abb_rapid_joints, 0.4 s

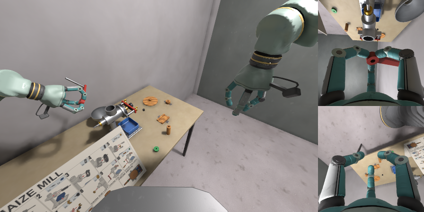R joints 141 47 -127 109 -89 101 112, 421 -262 1199, 0 0 -100, 7 100 0, 38, tips 0 -27 146, 24 13 147, -24 14 146. L joints 88 77 -80 102 -90 66 84, 534 364 1120, 51 -50 -70, 29 87 -41, 20, tips 0 19 132, 15 -4 131, -17 -9 132. Torso joints 422. Base. Camera 105 8 1467, 76 1 -64, 1 -100 0
T_ROB_R: MoveAbsJ [141.5,46.6,-126.6,109.3,-88.7,101.2,112.4], vmax, fine, tool0;
T_ROB_R: g_MoveTo 37.8;
T_ROB_R: Set_thumb [0.0,-26.5,146.4];
T_ROB_R: Set_index [23.6,12.9,146.8];
T_ROB_R: Set_middle [-23.5,13.8,146.3];
T_ROB_L: MoveAbsJ [88.3,76.7,-80.0,101.8,-90.0,65.5,83.7], vmax, fine, tool0;
T_ROB_L: g_MoveTo 20.2;
T_ROB_L: Set_thumb [0.0,19.3,131.6];
T_ROB_L: Set_index [14.9,-4.3,130.7];
T_ROB_L: Set_middle [-17.2,-9.1,131.9];
Set_torso [422.1];
Set_base [0.0,0.0,0.0];

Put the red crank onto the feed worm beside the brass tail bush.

T_ROB_R: MoveAbsJ [141.0,46.6,-126.9,108.4,-88.8,101.1,111.6], vmax, fine, tool0;
T_ROB_R: g_MoveTo 37.6;
T_ROB_R: Set_thumb [0.0,-26.6,146.4];
T_ROB_R: Set_index [23.7,13.0,146.8];
T_ROB_R: Set_middle [-23.6,13.7,146.2];
T_ROB_L: MoveAbsJ [88.3,76.0,-80.1,101.5,-90.6,65.4,84.1], vmax, fine, tool0;
T_ROB_L: g_MoveTo 5.3;
T_ROB_L: Set_thumb [0.0,6.0,121.5];
T_ROB_L: Set_index [2.8,-0.9,125.2];
T_ROB_L: Set_middle [1.8,1.9,115.0];
Set_base [-22.7,11.5,4.2];
